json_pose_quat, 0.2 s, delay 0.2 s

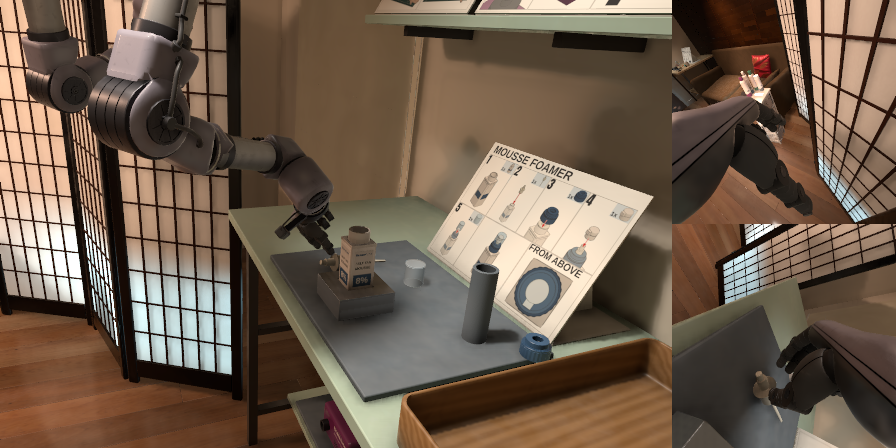R 320 -217 73, 50 -27 -82, 47 88 0, 30, tips 15 24 124, 22 69 125, 5 69 126, -11 40 66, -27 37 59. L 410 416 344, 34 7 -94, 21 -98 0, 96, tips 15 12 123, 26 -105 124, 5 -106 125, -16 -106 122, -40 -102 103. Base. Camera -509 -739 495, 80 48 -36, 53 -84 6
{"right": {"position": [0.320, -0.217, 0.073], "rotation": [0.291, 0.232, 0.925, -0.073], "gripper": 0.030, "thumb": [0.015, 0.024, 0.124], "index": [0.022, 0.069, 0.125], "middle": [0.005, 0.069, 0.126], "ring": [-0.011, 0.040, 0.066], "little": [-0.027, 0.037, 0.059]}, "left": {"position": [0.410, 0.416, 0.344], "rotation": [0.019, -0.979, -0.103, -0.177], "gripper": 0.096, "thumb": [0.015, 0.012, 0.123], "index": [0.026, -0.105, 0.124], "middle": [0.005, -0.106, 0.125], "ring": [-0.016, -0.106, 0.122], "little": [-0.040, -0.102, 0.103]}, "base": [0.000, 0.000, 0.000]}

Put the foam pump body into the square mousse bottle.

{"right": {"position": [0.326, -0.220, 0.043], "gripper": 0.020, "thumb": [0.015, 0.029, 0.124], "index": [0.022, 0.064, 0.125], "middle": [0.005, 0.063, 0.126], "ring": [-0.012, 0.040, 0.065]}}
